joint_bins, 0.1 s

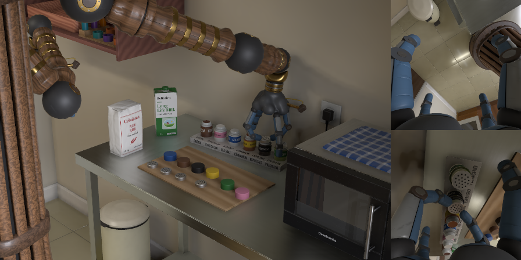R joints 45 67 -96 56 78 -77 -122, 762 -415 70, -10 7 -99, -72 68 12, 31, tips 0 -25 163, 121 0 174, 0 26 163, -121 0 174. L joints -77 43 108 133 -43 -110 35, 439 271 162, 0 0 -100, 0 -100 0, 195, tips 0 110 179, 110 0 179, 0 -110 179, -110 0 179. Torso joints 503. Camera -1085 -1247 988, 79 47 -40, 52 -86 0

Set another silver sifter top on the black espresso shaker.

128 128 128 129 128 128 128 44 128 127 128 128 128 128 128 128 128 128 128 128 128 128 128 128 128 128 128 255 128 128 128 128 128 128 128 128 128 128 128 128 128
